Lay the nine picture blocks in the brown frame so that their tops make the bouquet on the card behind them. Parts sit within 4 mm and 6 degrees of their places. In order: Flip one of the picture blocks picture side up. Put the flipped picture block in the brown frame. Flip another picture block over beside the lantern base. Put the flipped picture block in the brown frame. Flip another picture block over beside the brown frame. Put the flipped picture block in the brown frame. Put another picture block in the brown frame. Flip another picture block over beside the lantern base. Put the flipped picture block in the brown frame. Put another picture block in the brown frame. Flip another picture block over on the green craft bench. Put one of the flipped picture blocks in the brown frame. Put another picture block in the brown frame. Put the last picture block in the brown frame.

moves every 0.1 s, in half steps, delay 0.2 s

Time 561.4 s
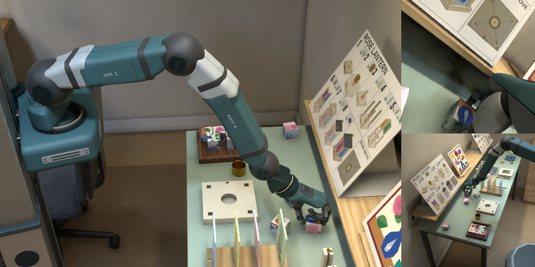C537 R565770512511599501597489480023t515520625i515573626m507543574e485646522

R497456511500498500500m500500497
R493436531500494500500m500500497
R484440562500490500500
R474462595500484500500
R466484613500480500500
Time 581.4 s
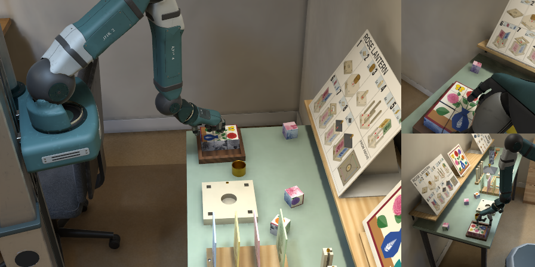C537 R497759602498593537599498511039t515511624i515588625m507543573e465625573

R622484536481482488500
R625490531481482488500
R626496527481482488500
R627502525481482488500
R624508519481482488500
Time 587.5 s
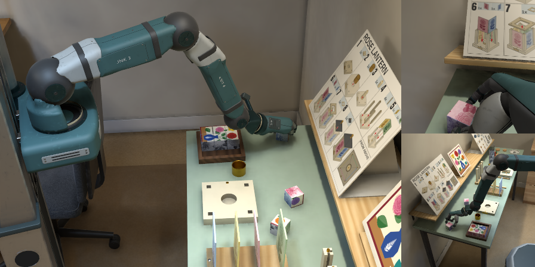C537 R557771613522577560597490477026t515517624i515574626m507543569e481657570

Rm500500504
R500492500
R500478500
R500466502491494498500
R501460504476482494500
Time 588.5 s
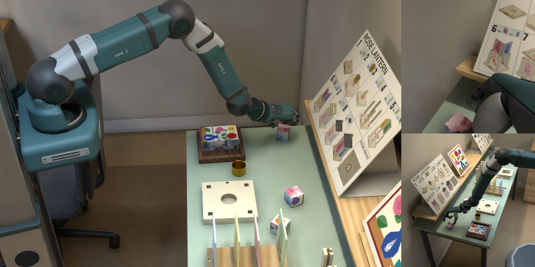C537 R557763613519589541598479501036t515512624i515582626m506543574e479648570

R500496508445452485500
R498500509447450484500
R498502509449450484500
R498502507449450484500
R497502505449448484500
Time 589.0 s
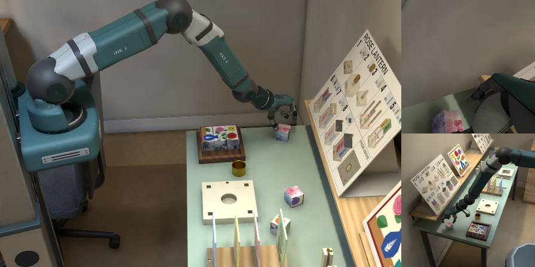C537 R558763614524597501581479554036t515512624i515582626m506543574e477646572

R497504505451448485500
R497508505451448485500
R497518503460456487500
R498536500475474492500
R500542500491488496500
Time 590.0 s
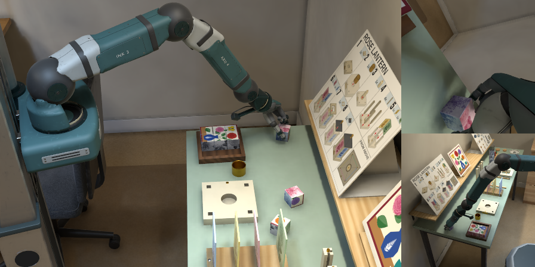C537 R558772614552580471532514594036t515512624i515582626m506543574e477654576

Rt500506500i500495500
hold
Ri500495500
Rt500504500i500494500
Ri500494500
Rt500503500i500494500
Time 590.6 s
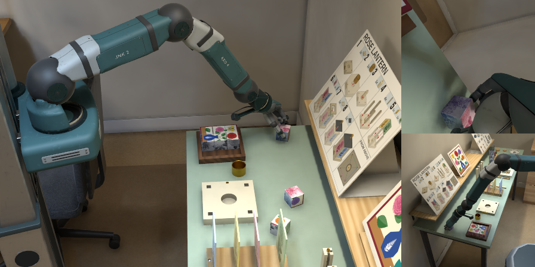C537 R558772614552580471532514594028t515517624i515577626m506543574e477654576

Rt500504500i500494500
Rt500501500i500497499
Rt501503500i501496499m500500498
Rm500500497
R500500500501506506500t501505499i501495499m500500497
R502500500506516517500t500505499m500500497
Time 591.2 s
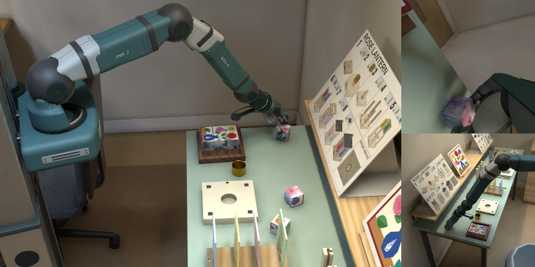C537 R558772614552580471532514594024t515518624i515571625m507543573e477654576

R506498499513530528500
R508498498516542533500
R509498496521550534500
R509498494522554532500
R507500494523554527500
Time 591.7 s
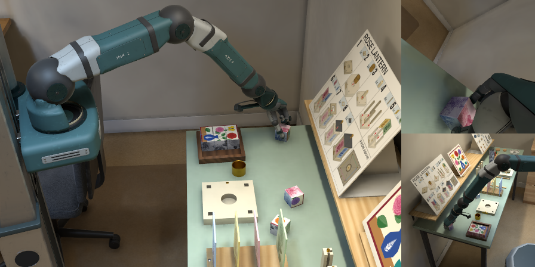C537 R558772614530591470548513587023t515519624i515571625m507543569e478655575

R504500493524556523500
R502500491526556521500
R502500491527558516500
R502500491528558514500
R500500490530558511500
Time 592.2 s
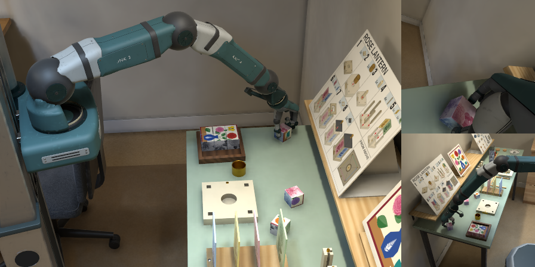C537 R558772613493599486583514554023t515519624i515571625m507543569e480658572

R498500490527552508500
R498498490524542505500
R499494496508514500500
R501490504487476497500
R502488510474452494500t502505500i500496500m500501499
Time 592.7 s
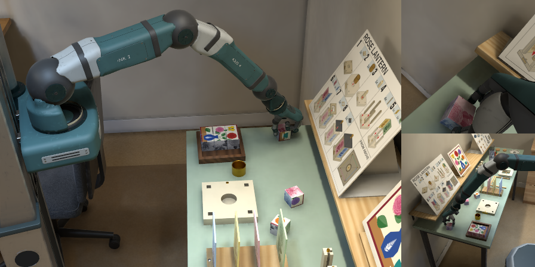C537 R558772612485597517598513512023t515519624i516571625m507543569e481655570

R501490512471444491500
R500490510472442486500
R498494509473442484500
R496494509474442479500
R492496510476444477500
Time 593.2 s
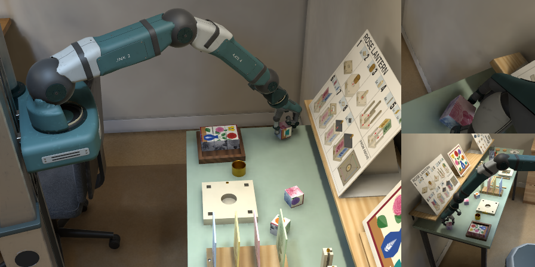C537 R558769613490599492588512546023t516519625i515571626m507544568e480655572

R492498508477446473500
R491500506480448468500
R489502505481450463500t499504499i500495499
R486506503481454457500
R486508501486462458500
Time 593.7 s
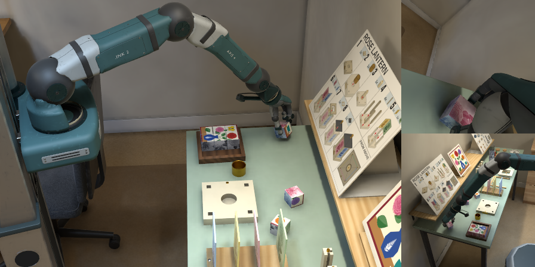C537 R558768614524593473556510582023t516520625i515571626m507544568e478652574

R486508501490474465500
R484508502496486476500
R482506502503496489500
R480508501507500494500
R482512500507502494500
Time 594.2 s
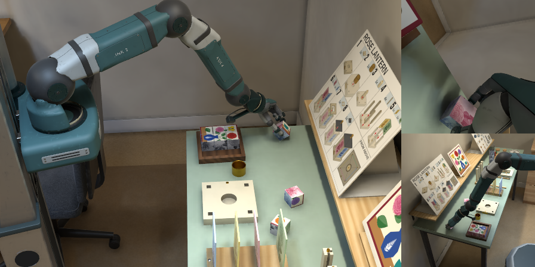C537 R556769615561576476531505595023t515519624i515571626m507544568e476651576

R486512501509508504500
R494506501513518521500
R502500501519528535500
R508496500522538540500
R510496500524542539500
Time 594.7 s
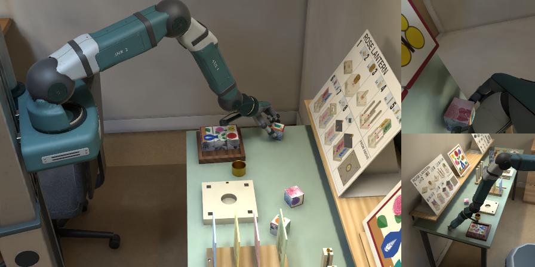C537 R551771616557580479537498593023t515519624i515571625m507544568e476651577

R510496500525546537500
R508498498529550534500
R507498496530552530500
R507498494532552523500
R507500494533552519500
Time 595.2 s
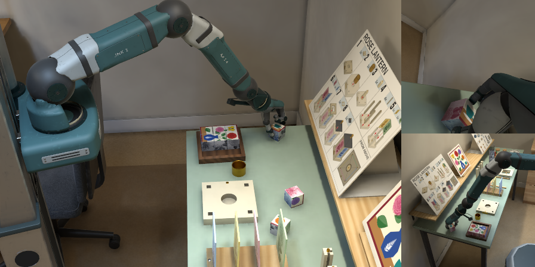C537 R552772616517597486572498570023t515519624i515571625m507544568e477651575

R504500493535552516500
R502500491536552514500
R502502491535546510500
R501502494530538505500
R501502496521524503500
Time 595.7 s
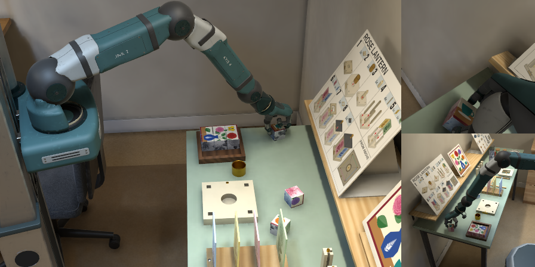C537 R553771615498599515596498526023t515519624i515571625m507544568e479651572

R500502498509510502500
hold
R500500500500500500500
hold
Rt500502500i501498500
Rt500501500i500500501
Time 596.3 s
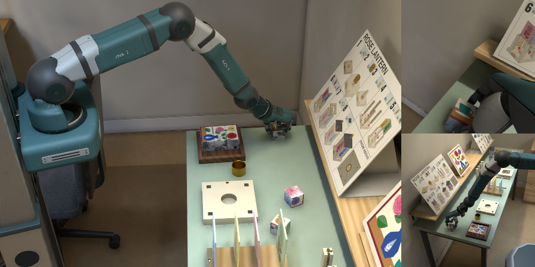C537 R553772615500595531600498507024t515519624i515572626m507544568e479651571

Rt500498500i500502500
Rt500496500i500504500
Rt500490500i500511499m500500502
Rt500493500m500500504
Rt500497500i500505500m500500504
Ri500501500m500500503
R500492500m500500502
R500476500
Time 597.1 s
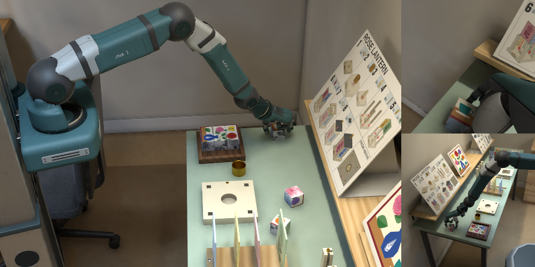C537 R553772615500595531600498507037t515511624i515582626m507544572e479651571

R502452491498498499500
R504430474493496496500m500500501
R510432446486490493500
R516456412475484490500
R516478389468480487500
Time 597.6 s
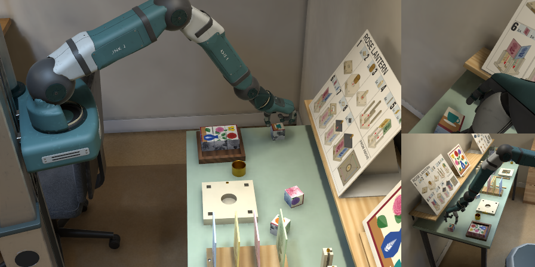C537 R554760611501596527599496509036t515511624i515582625m507544574e477643569

R514488381466478488500
R508494379464478488500
R501498378464478488500
R497502377463478491500
R491506379463478491500
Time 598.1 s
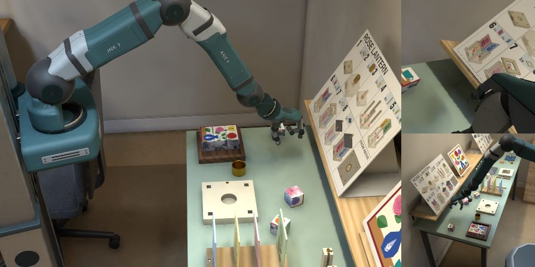C537 R557755580511599499595490531036t515511624i515582625m507544574e478633557

R488512382463478492500
R485518388466480494500
R488520410472486496500
R494522440483492498500
R498516467492496500500
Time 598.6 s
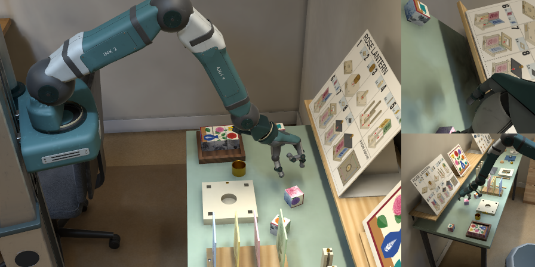C537 R554758548521593470586497551036t515511624i515582625m507544574e479631544

R499508486
hold
R500500498500500500500
hold
R503510495
R509526487500502500500
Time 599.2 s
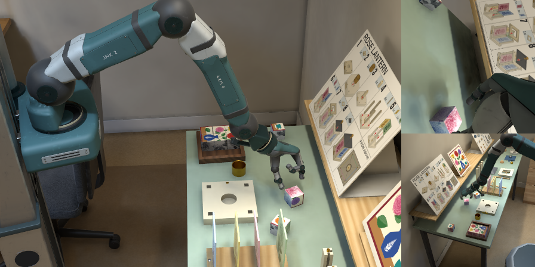C537 R554761542522591465585500553036t515511624i515582625m507544574e480633540

R512538483
R510542483500502500500
R507534486500502498500
R506524490500502498500
R502514493
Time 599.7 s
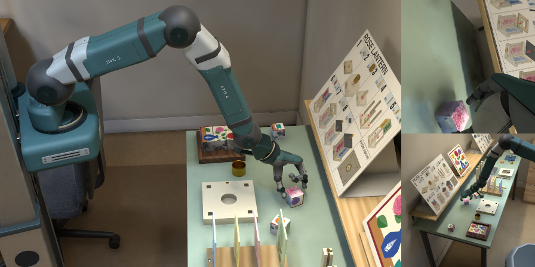C537 R556768539521591464586500552036t515511624i515582625m507544574e483639538

R501506498
hold
hold
hold
Rt500505500i500495500
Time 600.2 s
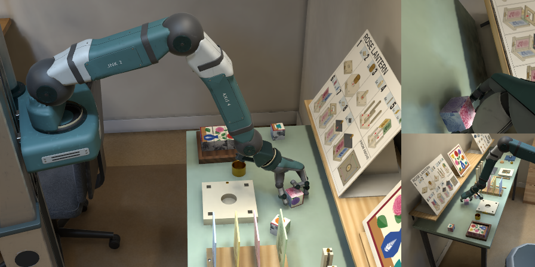C537 R557772538522591464586500551036t515511624i515582625m507544574e485643538

hold
Ri500495500
Rt500504500i500495500
Rt500504500i500495500
Rt500504500i500494500
Rt500504500i500494500
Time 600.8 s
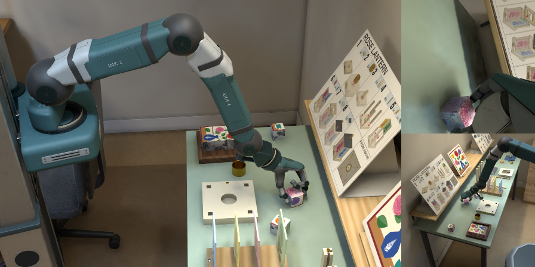C537 R557772538522591464586500551027t515517624i515575626m507544574e485643538

Rt500499500i500499500
Rt501503499i501496499m500500499
Rm500500497
R500500498505506503500t500505499i500495499
R501500496514518509500t500505500m500500497
R503500495526532512500m500500497
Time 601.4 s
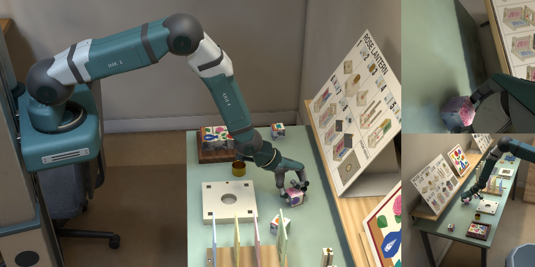C537 R557772538522591464586500551024t515519624i515571625m507544573e485643538

R502500493534542512500
R500500492538550511500
R498500492539552507500
R498500492538552503500
R496500491537552501500
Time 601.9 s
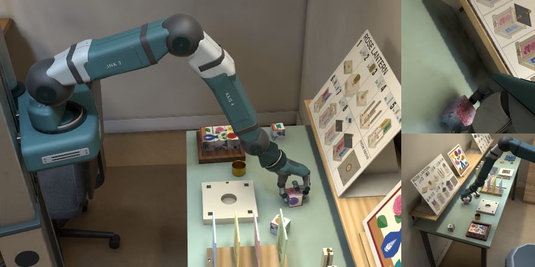C537 R557772537504599484598500521023t515519624i515571625m507544569e485642535

R496500493536550497500
R494500493535548493500
R495496497519526495500
R502488501489486505500
R508486506469458510500
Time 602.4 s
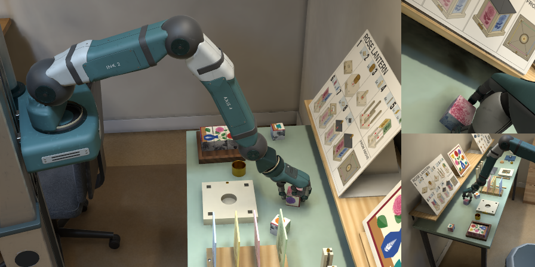C537 R556772536505598518596500473023t515519624i515571625m507544569e484642533

R508488508463448509500
R504490509463446507500
R502492510464446503500
R500494510465446498500
R498496511464446494500
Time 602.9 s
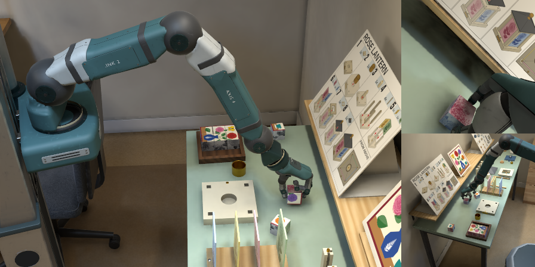C537 R556769537497600495600503506023t515519624i515571625m507544569e484640535

R497498511465448490500
R495502512464450486500
R494504510462450480500
R492508508461452476500
R490510509468462479500
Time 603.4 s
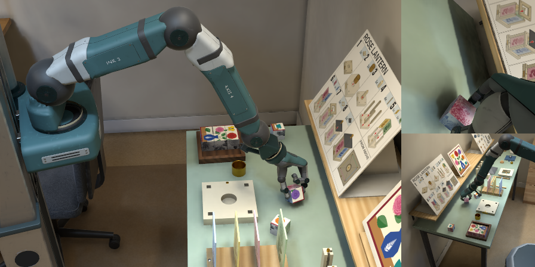C537 R557768538515592464585507552023t515519624i515571625m507544569e483639538

R488508509480476486500
R488506511493490496500
R489506513503500505500
R491508513509506512500
R493508512510510514500
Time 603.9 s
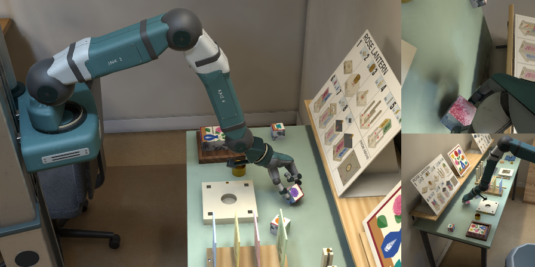C537 R555769540540578451568510573023t515519625i514571625m507544569e484641541

R496506509514516515500
R501504504521528520500
R504500499528538522500
R508498498532546523500
R509498496533552519500
